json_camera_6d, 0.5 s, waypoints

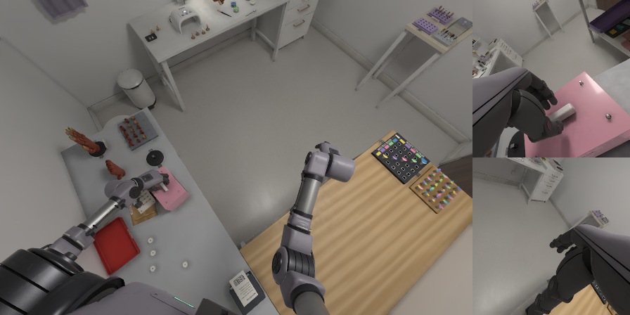R 337 7 788, 0 36 93, 38 -86 34, 96, tips 15 -12 123, 26 105 124, 5 106 125, -16 106 122, -40 102 103. L -363 136 918, 0 36 93, -72 65 -25, 29, tips 15 -25 124, 22 -69 126, 5 -69 125, -11 -40 66, -27 -38 60. Base. Camera 1052, 0 -36 -93
{"right": {"position": [0.337, 0.007, 0.788], "rotation": [-0.925, -0.353, 0.138, 0.379, -0.863, 0.335], "gripper": 0.096, "thumb": [0.015, -0.012, 0.123], "index": [0.026, 0.105, 0.124], "middle": [0.005, 0.106, 0.125], "ring": [-0.016, 0.106, 0.122], "little": [-0.040, 0.102, 0.103]}, "left": {"position": [-0.363, 0.136, 0.918], "rotation": [0.696, 0.670, -0.260, -0.718, 0.648, -0.252], "gripper": 0.029, "thumb": [0.015, -0.025, 0.124], "index": [0.022, -0.069, 0.126], "middle": [0.005, -0.069, 0.125], "ring": [-0.011, -0.040, 0.066], "little": [-0.027, -0.038, 0.060]}, "base": [0.000, 0.000, 0.000]}

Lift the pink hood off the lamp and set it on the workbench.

{"right": {"position": [0.336, 0.007, 0.788], "rotation": [-0.925, -0.353, 0.137, 0.379, -0.862, 0.335], "gripper": 0.096, "thumb": [0.015, -0.012, 0.123], "index": [0.026, 0.105, 0.124], "middle": [0.005, 0.106, 0.125], "ring": [-0.016, 0.106, 0.122], "little": [-0.040, 0.102, 0.103]}, "left": {"position": [-0.363, 0.141, 0.932], "rotation": [0.695, 0.670, -0.259, -0.719, 0.648, -0.253], "gripper": 0.024, "thumb": [0.015, -0.029, 0.124], "index": [0.022, -0.064, 0.126], "middle": [0.005, -0.065, 0.125], "ring": [-0.011, -0.040, 0.066], "little": [-0.027, -0.038, 0.059]}, "base": [0.000, 0.000, 0.000]}
